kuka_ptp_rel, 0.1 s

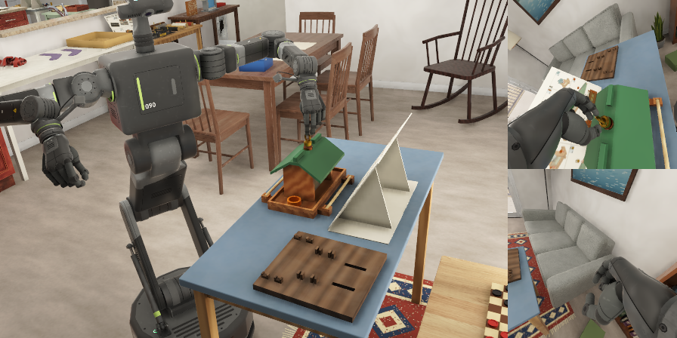R joints 26 90 -17 126 68 -58 73, 427 -347 341, 22 35 -91, 92 -38 8, 11, tips 18 29 107, 18 65 108, 7 44 74, -10 40 66, -21 39 60. L joints 88 108 -93 124 94 -50 -11, 311 421 242, -1 0 -100, -91 41 1, 16, tips 15 -31 124, 24 -63 125, 6 -62 125, -10 -40 66, -21 -39 60. Torso joints 360. Base. Camera 1542 -494 860, -78 44 -44, 52 85 -8

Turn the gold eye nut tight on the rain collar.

R: PTP_REL {A1 -0.09, A2 0.06, A3 -0.10, A4 0.01, A5 -0.09, A6 0.17, A7 0.07}
R: GRIP(11.4)
L: PTP_REL {A1 1.05, A2 0.01, A3 -1.12, A4 2.94, A5 -8.66, A6 -2.39, A7 14.12}
L: GRIP(15.8)
